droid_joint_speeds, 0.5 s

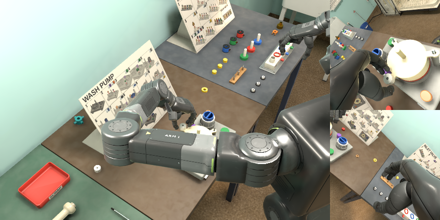R joints 59 64 -38 117 85 -80 6, 421 -249 1143, 0 0 -100, 76 65 0, 62, tips 15 9 124, 24 85 126, 6 85 125, -10 40 66, -22 39 60. L joints 81 55 -101 97 117 -51 -63, 422 194 951, 0 0 -100, -1 100 0, 34, tips 15 -22 125, 23 -71 126, 7 -71 126, -10 -40 66, -21 -39 60. Torso joints 390. Base. Camera -332 608 1927, 63 -28 -72, -41 -91 1

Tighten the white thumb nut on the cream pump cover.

[0.00, 0.00, 0.00, 0.00, 0.00, 0.00, 0.00, 0.36, 0.000, 0.000, 0.000, 0.000, 0.000, 0.000, 0.000, 0.000, 0.000, 0.000, 0.000, 0.000, 0.000, 0.000, 0.000, 0.00, -0.01, -0.01, -0.01, 0.00, 0.01, -0.01, 0.95, 0.000, -0.009, -0.002, 0.000, 0.013, -0.001, 0.000, 0.015, 0.000, 0.000, 0.000, 0.000, 0.000, 0.000, 0.000, 0.000, 0.000, 0.000, 0.000]
